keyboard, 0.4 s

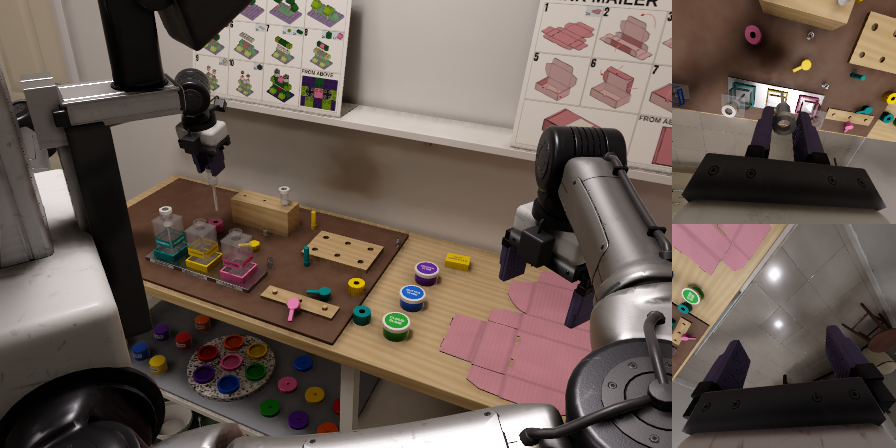R 261 401 528, 0 100 0, 50 0 -87, 94. L -268 480 1065, 7 98 16, 91 0 -42, 27. Base. Camera 728, 0 51 86, 100 -1 0

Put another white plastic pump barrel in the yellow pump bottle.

L> a23 f9 s37 k1 x5
